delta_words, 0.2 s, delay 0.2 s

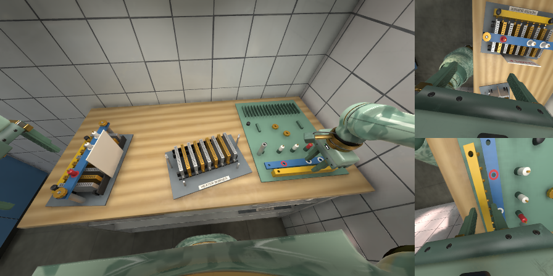R 367 435 223, 1 100 -1, -10 1 100, 32. L -363 267 115, 0 100 1, 8 -1 100, 110. Base. Camera 516, 0 79 61, 100 0 0

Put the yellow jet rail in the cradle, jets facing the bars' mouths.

R down 37 near 1 tipaway 0 L right 0 B500500500
